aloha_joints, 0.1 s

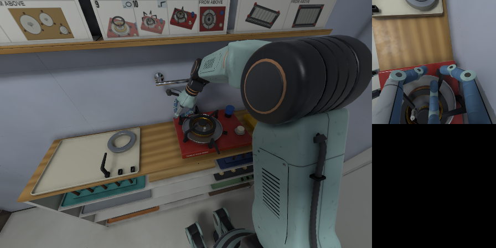R joints 8 13 91 28 56 24, 536 20 156, 24 34 -91, 70 -71 -8, 30, tips 0 -23 147, 20 11 146, -20 12 146. Torso joints 151. Base. Head -23 45. Camera 58 179 584, 65 -27 -71, -39 -92 0
[0.138, 0.232, 1.593, 0.493, 0.971, 0.418, 0.21, 0.000, -0.023, 0.147, 0.020, 0.011, 0.146, -0.020, 0.012, 0.146, 0.151, 0.000, 0.000, 0.000, -0.395, 0.784]

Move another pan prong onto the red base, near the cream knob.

[0.220, 0.256, 1.581, 0.561, 0.972, 0.204, 0.21, 0.000, -0.023, 0.147, 0.020, 0.011, 0.146, -0.019, 0.012, 0.146, 0.151, 0.000, 0.000, 0.000, -0.394, 0.784]
